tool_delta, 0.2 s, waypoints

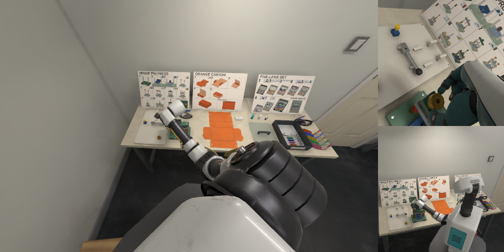R -115 630 553, 1 100 0, -41 0 91, 17, tips 14 24 124, 16 69 125, 6 44 71, -9 40 64, -21 39 58. Base. Head -41 51. Camera 763, 0 78 63, 100 0 0

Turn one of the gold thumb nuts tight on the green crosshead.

R500501500499501467494t502505501i499498501m500500503r499500502l500500502 B500500500
